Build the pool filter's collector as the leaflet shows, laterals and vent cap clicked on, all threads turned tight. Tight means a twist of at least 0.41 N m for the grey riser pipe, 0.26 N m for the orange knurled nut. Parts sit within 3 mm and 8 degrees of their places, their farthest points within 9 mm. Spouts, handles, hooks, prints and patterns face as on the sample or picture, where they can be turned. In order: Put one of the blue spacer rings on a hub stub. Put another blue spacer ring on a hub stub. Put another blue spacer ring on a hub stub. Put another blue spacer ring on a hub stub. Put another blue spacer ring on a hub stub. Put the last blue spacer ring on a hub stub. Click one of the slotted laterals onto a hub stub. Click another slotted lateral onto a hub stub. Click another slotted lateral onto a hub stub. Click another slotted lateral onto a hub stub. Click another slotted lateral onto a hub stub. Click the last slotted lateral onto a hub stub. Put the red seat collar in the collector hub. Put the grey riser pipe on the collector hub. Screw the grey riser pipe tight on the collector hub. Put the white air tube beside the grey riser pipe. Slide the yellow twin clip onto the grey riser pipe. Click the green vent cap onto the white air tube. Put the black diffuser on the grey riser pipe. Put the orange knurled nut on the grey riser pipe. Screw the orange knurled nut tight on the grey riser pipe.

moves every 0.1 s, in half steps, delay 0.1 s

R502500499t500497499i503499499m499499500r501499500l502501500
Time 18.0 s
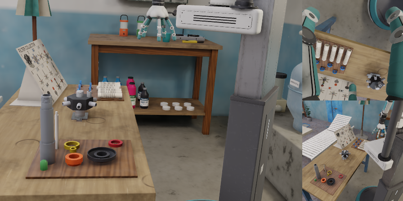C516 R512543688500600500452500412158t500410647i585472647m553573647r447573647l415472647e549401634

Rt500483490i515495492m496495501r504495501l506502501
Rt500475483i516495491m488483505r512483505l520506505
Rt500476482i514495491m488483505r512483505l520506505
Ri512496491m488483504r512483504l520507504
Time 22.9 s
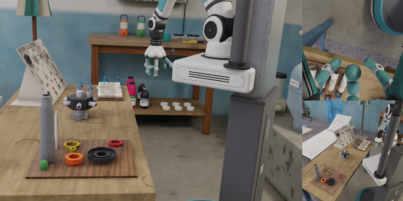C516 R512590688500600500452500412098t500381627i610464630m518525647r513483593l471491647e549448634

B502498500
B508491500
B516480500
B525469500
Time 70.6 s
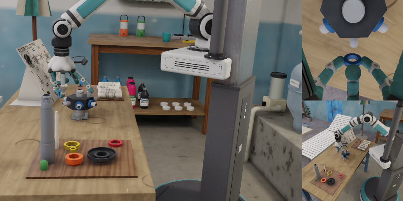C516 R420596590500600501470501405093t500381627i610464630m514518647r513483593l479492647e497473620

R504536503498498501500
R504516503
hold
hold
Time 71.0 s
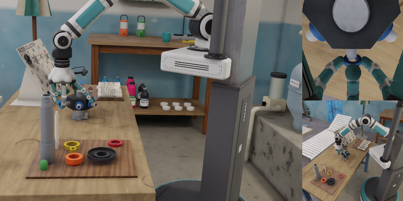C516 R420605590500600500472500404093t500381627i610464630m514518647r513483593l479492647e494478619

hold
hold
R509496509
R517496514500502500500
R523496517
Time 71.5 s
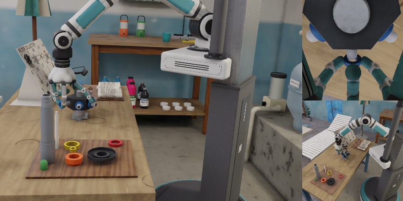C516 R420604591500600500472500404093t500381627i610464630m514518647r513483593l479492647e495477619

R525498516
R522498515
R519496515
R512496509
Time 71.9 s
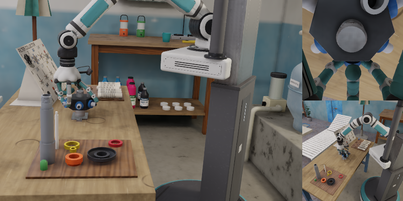C516 R425604594500600500471500404093t500381627i610464630m514518647r513483593l479492647e496474621

R506498503
hold
hold
Rm505506500l493498500
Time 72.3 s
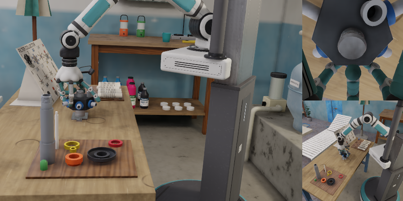C516 R426604595500600500471500404093t500381627i610464630m514518647r513483593l478492647e497472621

Rm505507499l492497499
Rm505507499l492497499
Rm504505500l493497500
Rm501501501l498500501
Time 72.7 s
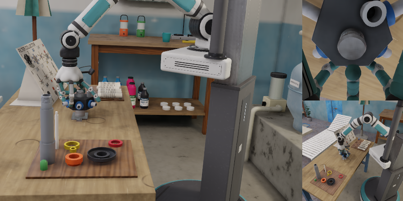C516 R426604595500600500471500404098t500381627i610464630m518525646r513483593l471490646e497473621

Rl500501501
Rm499499500l502501500
Rm499499500
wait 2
R496478497
R492458498
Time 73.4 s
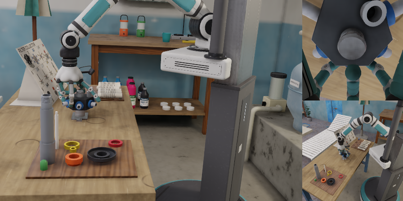C516 R426604595500600500471500404098t500381627i610464630m518525647r513483593l471490647e497473621

R493442517500502500500
R495442546500506500500
R495460583500510500500
R493484609500512500500
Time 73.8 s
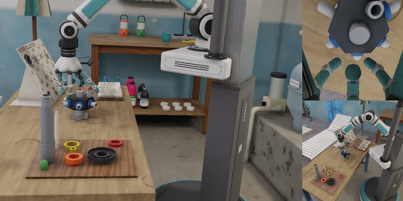C516 R424594599500600500469500405098t500381627i610464630m518525647r513483593l471490647e500467625

R494496619500514500500
R495496621500514500500
R495496621500514500500
R495496621502512499500
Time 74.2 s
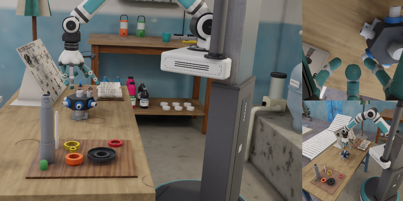C516 R422592624500600499460499408098t500381627i610464630m518525647r513483593l471490647e500464636

R495498621502512499500
R494500619503514501500
R494504619501514502500
R494506619500514500500
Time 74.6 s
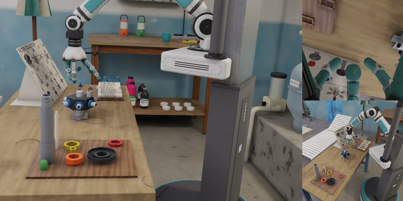C516 R420592650500600500451500413098t500381627i610464630m518525647r513483593l471490647e499464648

R494512619500514500500
R496518618503514501500
R496520618503514501500
R493522617500514500500
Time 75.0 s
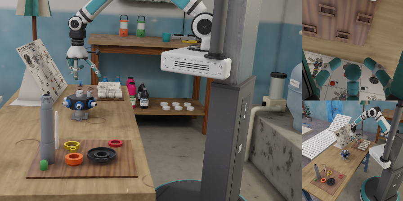C516 R419595676500600500442500419098t500381627i610464630m518525647r513483593l471490647e497469660

R493524617500514500500
R495524617501514502500
R496522614503514501500
R495520609503512501500
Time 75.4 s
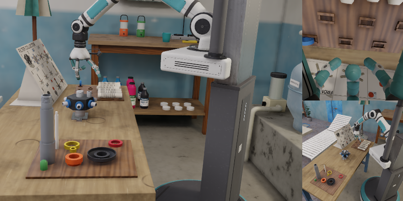C516 R417600702500600499434500425098t500381627i610464630m518525647r513483593l471490647e494477673

R496518593501510502500
R498514576500510500500
R499508553
R500506534501504502500
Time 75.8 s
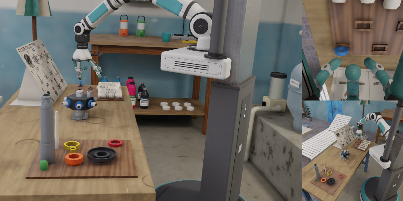C516 R416605722501600499428500431098t500381627i610464630m518525647r513483593l471490647e493488683

R501502518
hold
hold
hold
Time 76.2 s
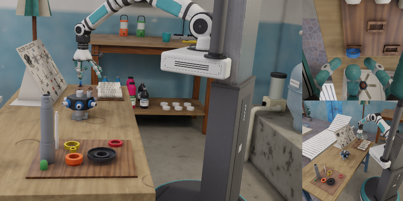C516 R415606727500600500426500432098t500381627i610464630m518525647r513483593l471490647e493491686

hold
R502510499
R502522499
R503530501
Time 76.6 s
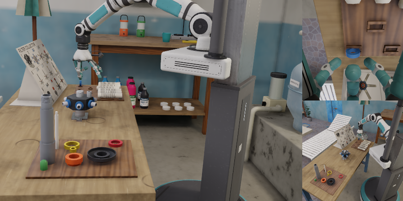C516 R415607727500600500427500432098t500381627i610464630m518525647r513483593l471490647e492491686

R503528501500498500500
R503524501
R502518499
R502508499
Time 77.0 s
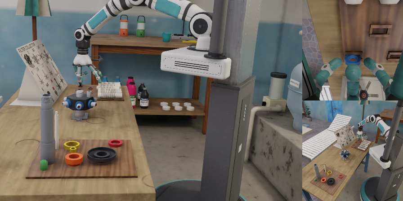C516 R415613727500600500427500432098t500381627i610464630m518525647r513483593l471490647e491495686

hold
hold
R503498501m495493500l508503500
hold
hold
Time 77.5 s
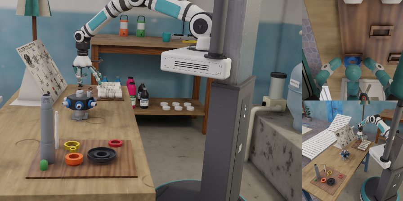C516 R415614727500600500427500432097t500381627i610464630m517524647r513483593l472491647e491496686

hold
Rm497497499l503501499
Rm496496498l505502499
Rm495495497l506502498
